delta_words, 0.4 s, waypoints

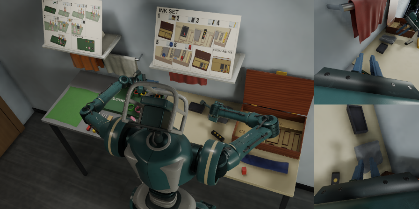R 128 1427 1142, 6 81 58, 45 -54 71, 18. L -204 1340 1336, 90 40 16, 6 24 -97, 20. Base. Camera 1512, -11 75 65, 99 15 0

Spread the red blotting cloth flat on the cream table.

R left 12 up 56 away 28 tipaway 9 ccw 1 tipleft 25 L right 0 tipaway 0 B500500500
